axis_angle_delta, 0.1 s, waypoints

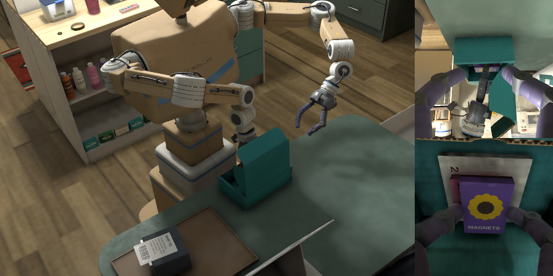R 411 -43 55, 25 -2 -97, 7 100 0, 43, tips 0 -29 145, 0 31 146. L 423 193 129, -5 -72 -70, 100 -7 0, 39, tips 0 28 146, 0 -28 147. Base. Camera 1242 -856 1196, -62 46 -64, 66 75 -9

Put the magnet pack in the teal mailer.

right position: 0.1 -0.1 -0.8; rotation: 0.37 -0.92 0.11 0.4; gripper: 2.9; thumb: 0.0 1.8 -0.5; index: 0.0 -2.7 -0.8
left position: 0.0 -0.1 0.0; rotation: -0.07 -0.54 -0.84 0.5; thumb: 0.0 0.0 0.0; index: 0.0 0.0 0.0
base: 0.0 -0.1 0.0
